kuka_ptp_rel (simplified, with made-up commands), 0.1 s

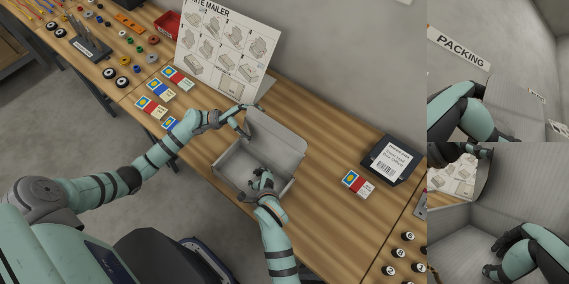R joints 34 24 -42 98 42 -56 73, 493 14 868, 0 57 -82, 99 14 9, 23, tips 13 21 104, 18 57 105, 4 57 105. L joints 30 12 0 80 127 -53 -19, 565 81 1041, 10 -99 -10, -78 -2 -63, 64, tips 14 2 104, 18 -74 106, 3 -75 105. Torso joints 283. Base. Camera 238 -137 1678, 29 38 -88, 69 -72 -8

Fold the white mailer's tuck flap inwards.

R: PTP_REL {A1 -0.04, A2 -0.02, A3 -0.03, A4 -0.10, A5 -0.04, A6 0.11, A7 -0.06}
R: GRIP(32.0)
L: PTP_REL {A1 0.54, A2 -1.20, A3 1.58, A4 -1.52, A5 2.55, A6 -3.15, A7 -4.85}
L: GRIP(80.6)
L: SET_thumb({thumb_x -0.2, thumb_y 1.0, thumb_z 0.2})
